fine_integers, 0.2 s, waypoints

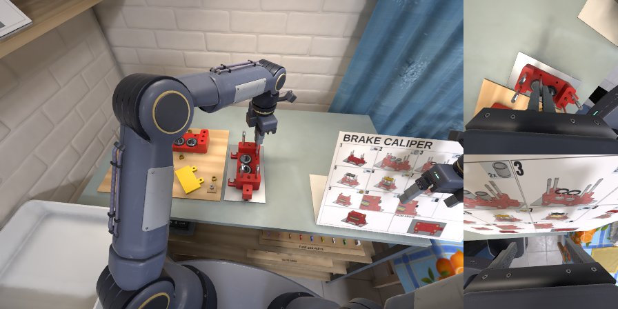R 382 -421 991, 0 0 -100, 12 -99 0, 100. L 528 22 970, -1 0 -100, -88 -47 0, 5. Base. Head 12 50. Camera 48 14 1462, 62 13 -77, 20 -98 0
38192,-42075,99080,31322,1886,43,9995,52798,2208,96956,26945,-16151,-99,527,0,0,0,2032,8781

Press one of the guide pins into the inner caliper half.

38189,-42062,99089,31315,1885,38,9995,52857,1822,96686,26915,-16140,-24,0,1,1,0,2034,8780
